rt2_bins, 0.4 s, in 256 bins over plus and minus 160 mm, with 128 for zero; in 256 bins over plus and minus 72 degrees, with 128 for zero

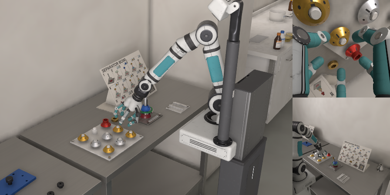R 509 221 964, 43 21 -88, 90 -4 44, 70, tips 0 -43 147, 41 -14 147, 25 35 147, -25 35 147, -40 -13 147. Base. Camera -699 1648 2007, 54 -72 -44, -80 -60 1

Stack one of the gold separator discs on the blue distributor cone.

0 139 133 118 122 140 128 143 128 128 128 128 128 128 128 128 128 128 128 128 128 128 128 128 128 128
